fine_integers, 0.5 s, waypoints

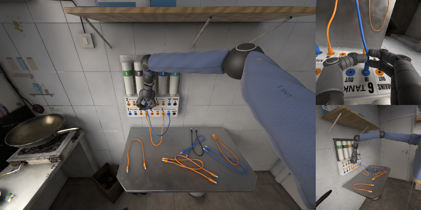R 868 199 295, 10 17 -98, -23 96 14, 0, tips 0 -13 158, 15 8 161, -15 11 159. Base. Head 7 31. Camera 147 10 773, 85 11 -52, 13 -99 0
86843,19859,29517,-3359,29903,2358,12,0,-1308,15830,1517,825,16060,-1517,1083,15910,0,0,0,1303,5368

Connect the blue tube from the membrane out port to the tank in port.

87715,19999,29387,-3348,29923,2334,0,0,-1001,15728,1517,411,15842,-1517,921,15849,41,10,5,1290,5379
